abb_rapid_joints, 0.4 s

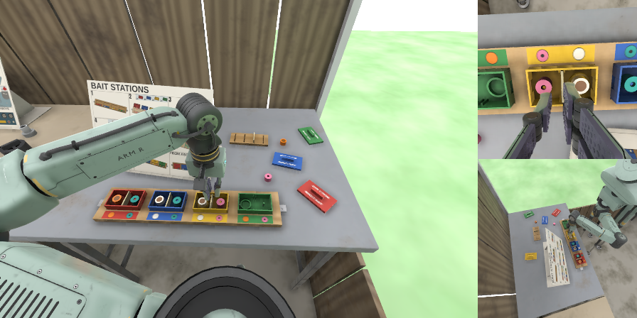R joints -71 103 74 135 -110 -92 -51, 549 6 80, 0 0 -100, 26 97 0, 14. Torso joints 612. Base. Camera 235 -14 523, 69 -12 -72, -17 -98 0
MoveAbsJ [-71.4,103.0,74.0,134.6,-110.3,-91.7,-50.6], vmax, fine, tool0;
g_MoveTo 13.8;
Set_torso [612.1];
Set_base [0.0,0.0,0.0];

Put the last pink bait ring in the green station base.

MoveAbsJ [-52.7,104.1,73.8,125.5,-110.8,-94.3,-32.7], vmax, fine, tool0;
g_MoveTo 39.0;
Set_torso [613.0];
